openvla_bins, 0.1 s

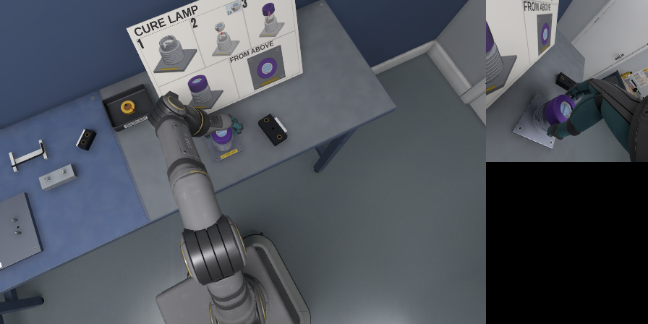R -56 -78 888, 0 30 95, 97 -23 7, 60, tips 13 3 105, 18 75 105, 3 75 106. Base. Camera 904, 0 -29 -96

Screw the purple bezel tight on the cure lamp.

128 128 128 127 117 89 187 128 128 128 128 128 128 128 128 128 128 128 128
